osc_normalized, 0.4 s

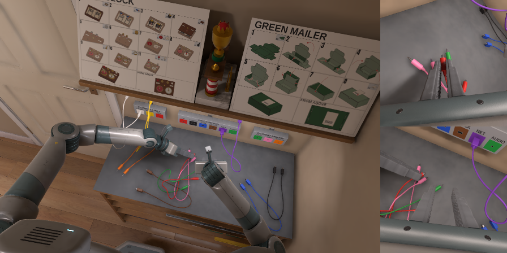R 609 -274 158, 58 7 -81, 22 -97 7, 35. L 658 -180 67, 16 -74 -66, -53 -62 57, 11. Base. Camera 81 -250 1285, 52 8 -85, 21 -98 4

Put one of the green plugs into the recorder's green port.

[0.119, 0.087, -0.350, 0.069, -0.153, -0.427, 0.45, 0.000, 0.000, 0.000, 0.000, 0.000, 0.000, 1.00, 0.000, 0.000, 0.000]
